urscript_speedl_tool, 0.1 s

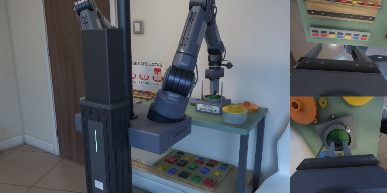R 358 336 1431, 0 100 0, -72 0 -69, 26. L -210 245 1687, 0 100 0, 81 0 -58, 110. Base. Camera 442, 0 24 97, 100 2 0

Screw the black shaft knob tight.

speedl(in_tool([0.000, 0.000, 0.000, 0.00, 0.00, 0.49]), a=5) # right
rq_move(218) # right
speedl(in_tool([0.000, 0.000, 0.000, 0.00, 0.00, 0.00]), a=5) # left
rq_move(0) # left
set_base([0.000, 0.000, 0.00])
